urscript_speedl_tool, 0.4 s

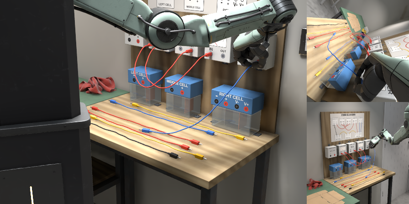R 327 333 1314, 34 86 39, -74 -1 67, 0, tips 23 45 128, 25 63 130, 8 53 88, -13 49 79. Base. Camera 592, 0 33 94, 100 0 0

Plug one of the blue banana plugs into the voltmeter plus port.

speedl(in_tool([-0.023, -0.001, 0.012, 0.02, 0.00, -0.01]), a=5)
rq_move(255)
set_thumb([0.007, 0.035, -0.029])
set_index([0.009, -0.031, -0.029])
set_middle([0.000, 0.000, -0.012])
set_ring([0.000, 0.000, -0.009])
set_base([0.000, 0.000, -0.002])
